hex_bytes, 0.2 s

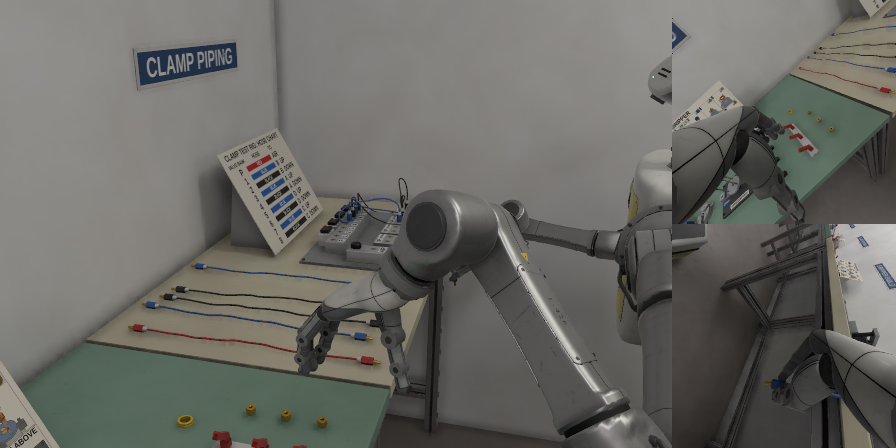R 336 716 1658, -51 78 37, -58 1 -81, 4, tips 16 36 135, 17 65 136, 7 47 80, -11 43 71. L 24 417 679, 0 100 0, 89 0 -45, 104, tips 9 10 133, 25 -112 135, 7 -113 135, -11 -113 131. Base. Camera 1469, 0 32 95, 100 1 0

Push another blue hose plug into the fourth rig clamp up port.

800800800800800800FFF8088238008077CE801800800800800800800800800800800800800000800800800800800800800800800800800800800800800
